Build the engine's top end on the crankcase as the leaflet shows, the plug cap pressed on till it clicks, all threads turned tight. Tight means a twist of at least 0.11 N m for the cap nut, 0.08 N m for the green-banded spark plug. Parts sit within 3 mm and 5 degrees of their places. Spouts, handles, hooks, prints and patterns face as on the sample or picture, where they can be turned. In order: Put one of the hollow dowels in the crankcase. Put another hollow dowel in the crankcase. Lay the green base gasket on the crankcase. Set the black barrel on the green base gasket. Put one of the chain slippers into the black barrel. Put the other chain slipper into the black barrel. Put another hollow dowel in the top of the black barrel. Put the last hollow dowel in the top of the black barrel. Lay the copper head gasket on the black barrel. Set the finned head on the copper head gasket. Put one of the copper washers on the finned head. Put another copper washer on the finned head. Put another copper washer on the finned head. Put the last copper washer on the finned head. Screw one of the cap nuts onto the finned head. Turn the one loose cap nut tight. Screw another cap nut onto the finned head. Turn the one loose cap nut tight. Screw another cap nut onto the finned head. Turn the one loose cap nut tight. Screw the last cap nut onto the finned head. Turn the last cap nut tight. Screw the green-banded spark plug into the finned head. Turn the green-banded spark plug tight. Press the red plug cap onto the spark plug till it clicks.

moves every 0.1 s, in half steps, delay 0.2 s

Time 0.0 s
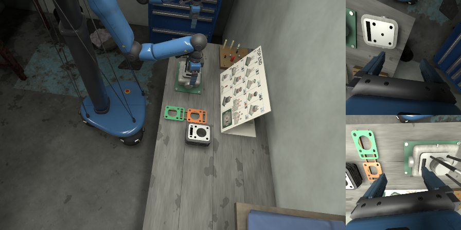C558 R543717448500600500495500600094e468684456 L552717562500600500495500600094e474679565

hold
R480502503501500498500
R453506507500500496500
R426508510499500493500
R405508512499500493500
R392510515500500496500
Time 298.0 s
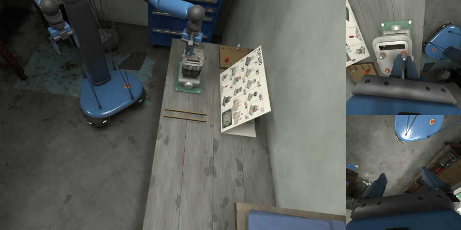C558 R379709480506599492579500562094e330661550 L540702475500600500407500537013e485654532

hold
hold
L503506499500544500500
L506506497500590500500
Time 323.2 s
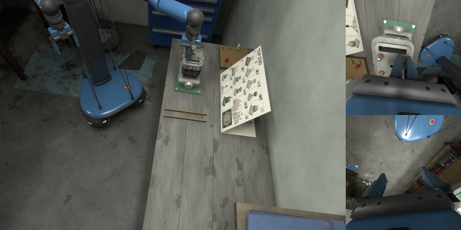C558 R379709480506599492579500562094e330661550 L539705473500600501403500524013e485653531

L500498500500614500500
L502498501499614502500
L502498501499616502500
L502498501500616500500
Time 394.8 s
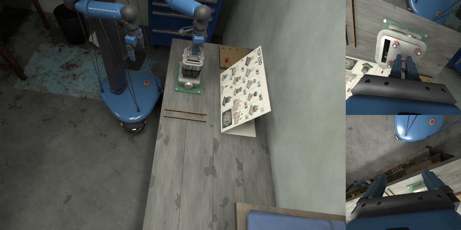C558 R470709478509599496538500593094e393661514 L548704480500600500510500600015e507659547

L499504502500618500500
L499504502500618500500
L499504502500618500500
L501504503500618500500
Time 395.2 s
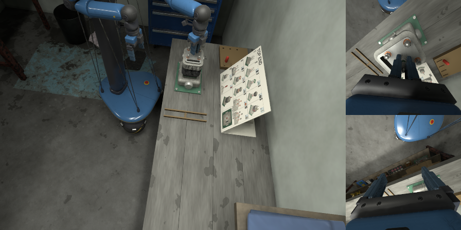C558 R470709478509599496538500593094e393661514 L548704479500600500583500555015e507659547

L501504503500618500500
L501504503501618498500
L501504503501618498500
L501504503500618500500
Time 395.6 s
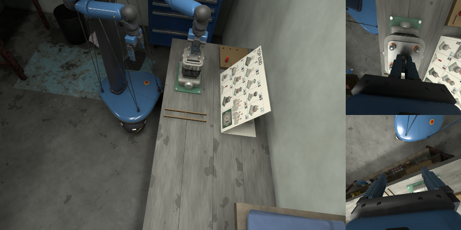C558 R470709478510599496538500593094e393661514 L547704479500600500595500470015e507659547

L501504503500618500500
L501502503501618498500
L502502501501618498500
L502502501500618500500
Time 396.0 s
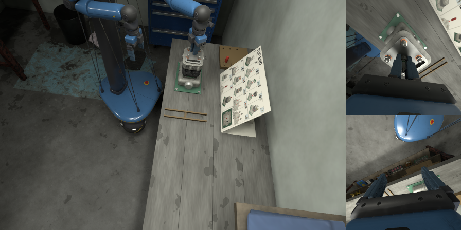C558 R470709478509599496538500593094e393661514 L547704480500600500537500407015e507659547

L502502501500618500500
L502502501501610498510
L502502501500568500509
L502502501500524500500
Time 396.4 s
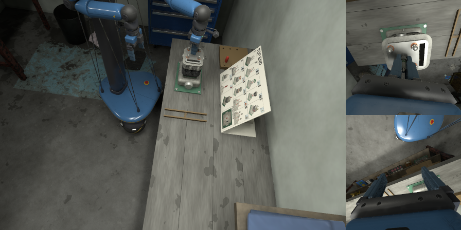C558 R470709478509599496538500593094e393661514 L547704480500600500451500413015e507659547

hold
hold
hold
hold
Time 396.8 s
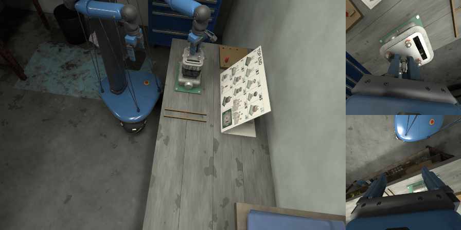C558 R470709478509599496538500593094e393661514 L548704480500600500427500432024e507659547

hold
L500498500500450500500
L500498500500402500500
L500500500500388500500
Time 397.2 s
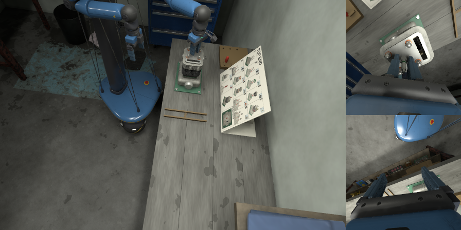C558 R470709478509599496538500593094e393661514 L548704480500600500430500428024e507659547

L500500500500386500500
L500498500500386500500
L500498500500386500500
L500498500500386500500
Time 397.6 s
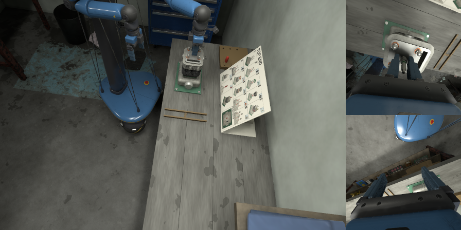C558 R470709478509599496538500593094e393661514 L548704480500600500509500400024e507659547

L500500500500384500500
L500500500500386500500
L500500500500386500500
L500500500500386500500
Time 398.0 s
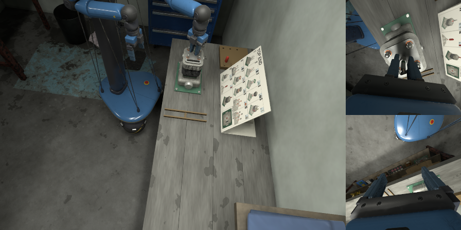C558 R470709478509599496538500593094e393661514 L548704480500600500582500443024e507659547

L500500500500384500500
L500498500500384500500
L500498500498386499500
L500500500498386499500
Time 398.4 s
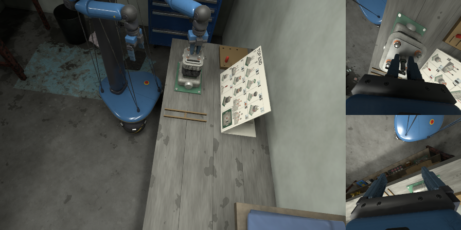C558 R470709478509599496538500593094e393661514 L548704480500600500597500526024e507659547

L499500502500386500500
L500500500499386502500
L500500500499386502500
L500500500500386500500
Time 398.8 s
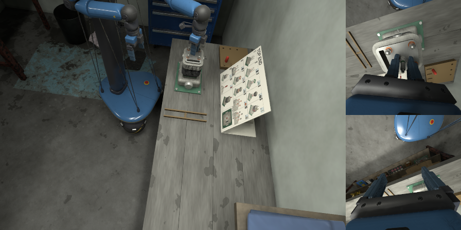C558 R470709478509599496538500593094e393661514 L548704480500600500542500591024e507659547

L500498500500386500500
L498498499500384500500
L500500500500384500500
L500500500500386500500
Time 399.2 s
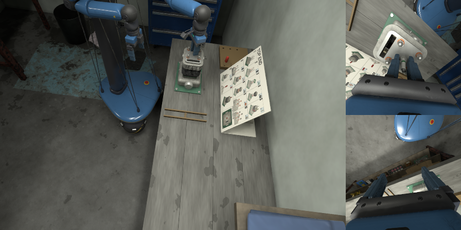C558 R470709478509599496538500593094e393661514 L548704480500600500458500591024e507659547

L500500500500394500486
L499500502500434500500
hold
hold
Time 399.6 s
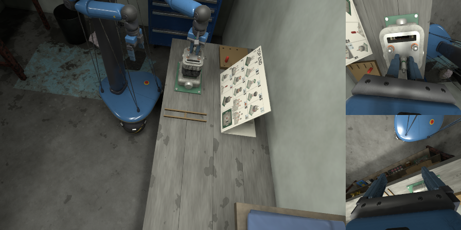C558 R470709478509599496538500593094e393661514 L548704480500600500406500533024e507659547

L500500500500500500500
hold
L500500500500508500495
L500500500500548500504
L500500500500592500500
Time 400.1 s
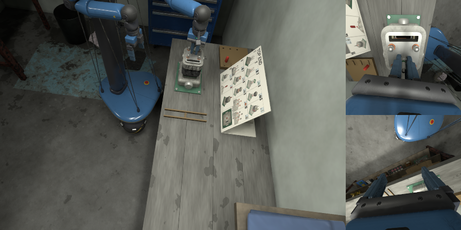C558 R470709478509599496538500593094e393661514 L548704480500600500404500529015e507659547

L500500500500610500500
L500500500500614500500
L500500500500614500500
L500500500500614500500
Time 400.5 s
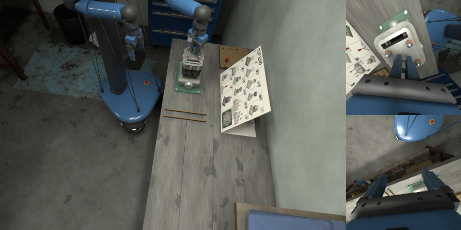C558 R470709478509599496538500593094e393661514 L548704480500600500435500576015e507659547

L500500500500616500500
L499500502500614500500
L499500502500614500500
L499500502500616500500
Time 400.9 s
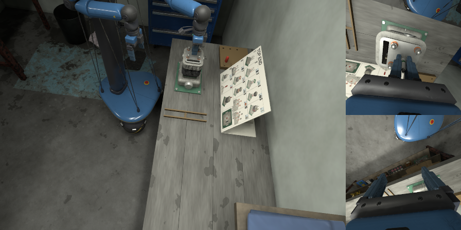C558 R470709478509599496538500593094e393661514 L548704480500600500517500598015e507659547

L499500502500614500500
L499500502500614500500
L499500502500614500500
L501500503501614498500
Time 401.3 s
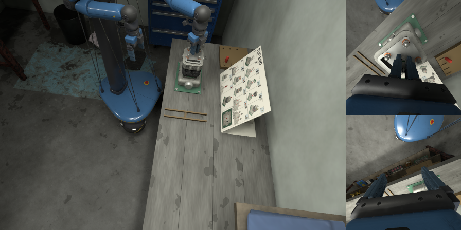C558 R470709478509599496538500593094e393661514 L548704479500600500587500550015e507659547

L501500503501614498500
L501500503500616500500
L501500503500616500500
L501500503501614498500
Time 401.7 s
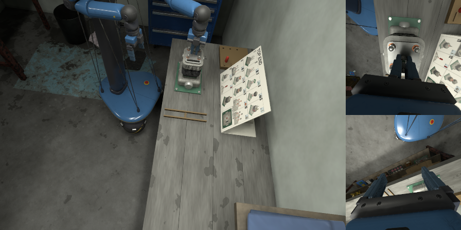C558 R470709478509599496538500593094e393661514 L547704479500600500594500466015e507659547

L501500503501614498500
L502500501500614500500
L502500501500614500500
L502500501501616498500
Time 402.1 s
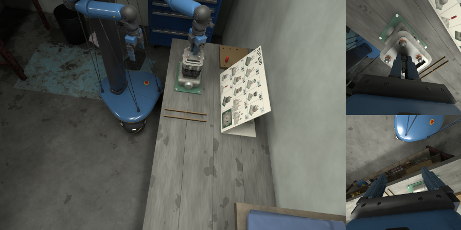C558 R470709478509599496538500593094e393661514 L547704480500600500534500406015e507659547

L502500501501616498500
L502500501500606500510
L502498501500566500509
hold
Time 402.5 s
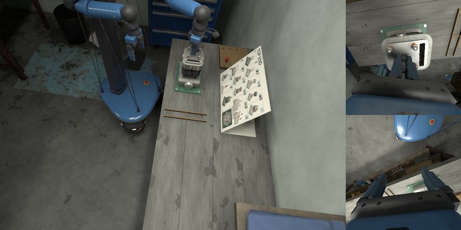C558 R470709478509599496538500593094e393661514 L547704480500600500450500413015e507659547

hold
hold
L500500500500500500500
hold
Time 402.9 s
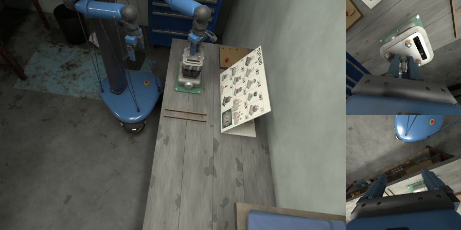C558 R470709478509599496538500593094e393661514 L548704480500600500427500432024e507659547

hold
L500500500500452500500
L500500500500404500500
L500500500500388500500
L500500500500386500500
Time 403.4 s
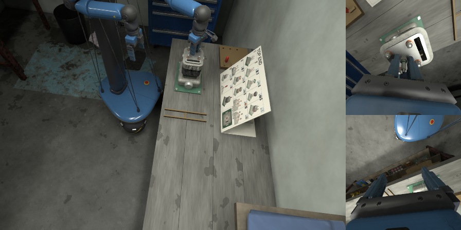C558 R470709478509599496538500593094e393661514 L548704480500600500438500422024e507659547

L500498500500384500500
L500498500500384500500
L500500500500386500500
L500500500500386500500
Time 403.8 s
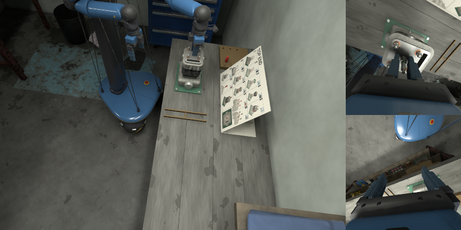C558 R470709478509599496538500593094e393661514 L548704480500600500519500402024e507659547

L499500502500386500500
L499500502500386500500
L500500500500384500500
L500500500500384500500
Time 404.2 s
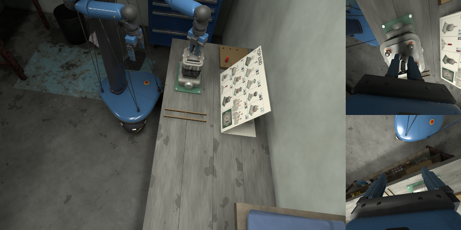C558 R470709478509599496538500593094e393661514 L548704480500600500587500452024e507659547

L500500500500386500500
L500500500500386500500
L500498500500386500500
L500498500500386500500
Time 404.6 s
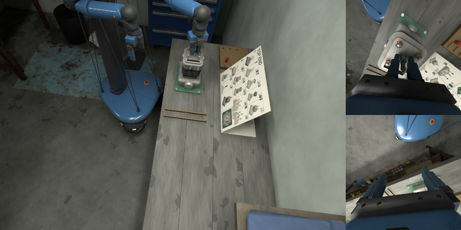C558 R470709478509599496538500593094e393661514 L548704480500600500593500536024e507659547

L500500500500384500500
L500500500500386500500
L500498500498386499500
L500498500498386499500
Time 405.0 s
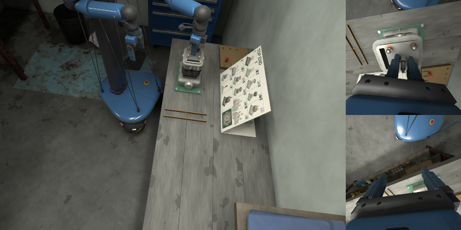C558 R470709478509599496538500593094e393661514 L548704480500600500532500595024e507659547

L500500500500386500500
L500500500499384502500
L500500500500384500500
L499500502500394500486
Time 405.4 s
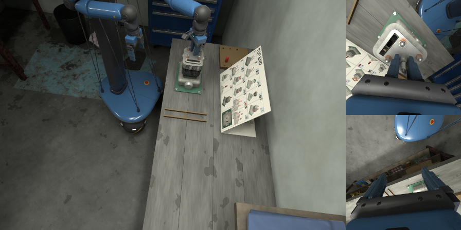C558 R470709478509599496538500593094e393661514 L548704480500600500449500586024e507659547

L498500499500434500500
L500500500
hold
L500498500498500499500
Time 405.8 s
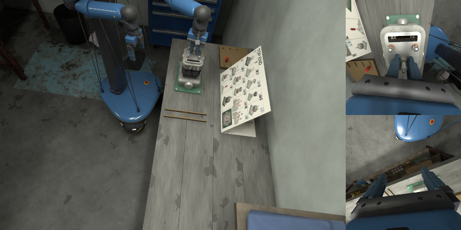C558 R470709478509599496538500593094e393661514 L548704480500600500405500530024e507659547

hold
L500498500500508500500
L500500500500548500495
L500500500500592500504
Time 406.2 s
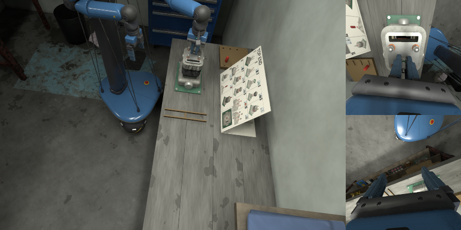C558 R470709478509599496538500593094e393661514 L548704480500600500404500529015e507659547

L500500500500610500500
L500500500500614500500
L500500500500614500500
L500500500500614500500
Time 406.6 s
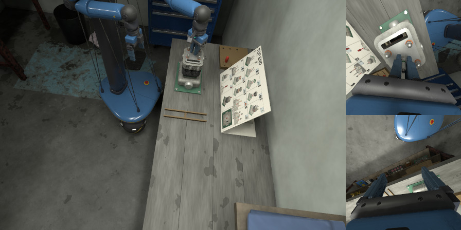C558 R470709478509599496538500593094e393661514 L548704480500600500436500576015e507659547

L500500500500616500500
L500500500500614500500
L499500502501614498500
L499500502501614498500
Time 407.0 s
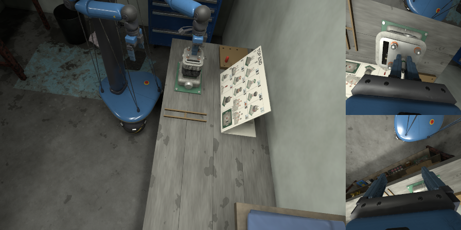C558 R470709478509599496538500593094e393661514 L548704480500600500518500598015e507659547

L499500502500614500500
L499500502500616500500
L499500502501616498500
L499500502501614498500
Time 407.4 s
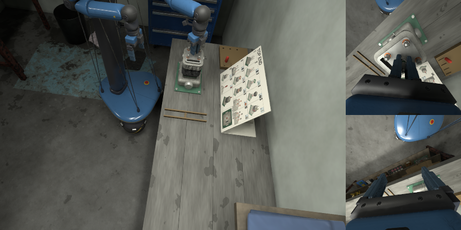C558 R470709478509599496538500593094e393661514 L548704480500600500586500550015e507659547

L501500503500614500500
L501500503500614500500
L501500503501614498500
L502500501501616498500
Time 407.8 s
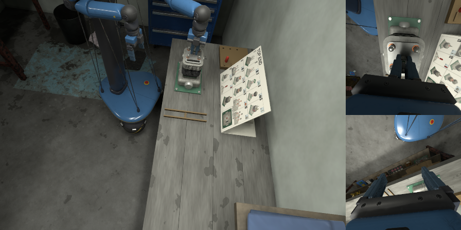C558 R470709478509599496538500593094e393661514 L547704480500600499594500466015e507659547

L502500501501616498500
L502500501501614498500
L502500501501614498500
L502500501500614500500
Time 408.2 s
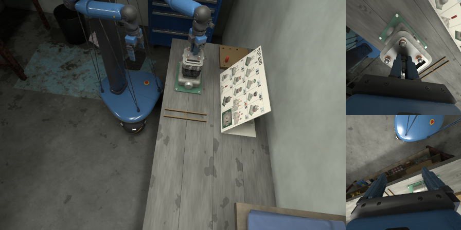C558 R470709478509599496538500593094e393661514 L547704480500600500534500406015e507659547

L502500501500614500500
L502498501499608497510
L502498501500566500509
L502498501500524500500
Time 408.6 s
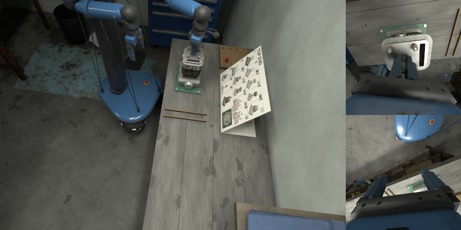C558 R470709478509599496538500593094e393661514 L547704480500600500450500413015e507659547

hold
hold
hold
L498500499
